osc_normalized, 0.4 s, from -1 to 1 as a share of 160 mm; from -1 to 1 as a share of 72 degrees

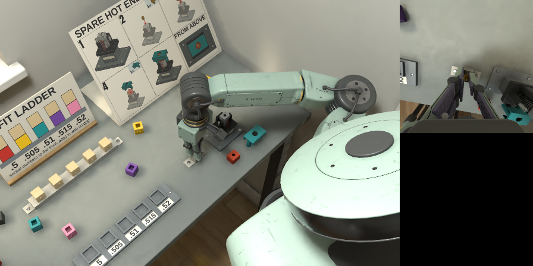R 587 -10 837, 0 0 -100, 42 -91 0, 10. Base. Camera 8 360 1919, 47 -31 -82, -55 -83 0

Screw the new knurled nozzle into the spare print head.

[-0.003, 0.000, 0.266, 0.000, 0.000, 0.000, 1.00, 0.000, 0.000, 0.000]
